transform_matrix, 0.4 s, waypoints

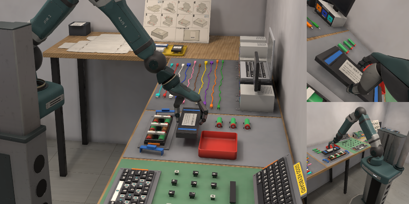R 201 -552 55, 0 -1 -100, 22 -98 2, 61, tips 15 10 125, 21 86 125, 4 86 125. Base. Camera -1256 -999 681, 87 35 -35, 37 -93 0
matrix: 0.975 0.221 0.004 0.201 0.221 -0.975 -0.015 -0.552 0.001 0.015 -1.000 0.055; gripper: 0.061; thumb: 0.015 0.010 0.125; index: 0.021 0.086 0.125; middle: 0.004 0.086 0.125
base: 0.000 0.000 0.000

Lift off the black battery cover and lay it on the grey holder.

matrix: 0.976 0.219 0.003 0.202 0.219 -0.975 -0.021 -0.552 -0.002 0.021 -1.000 0.018; gripper: 0.046; thumb: 0.020 0.063 0.105; index: 0.020 0.047 0.116; middle: 0.005 0.064 0.120
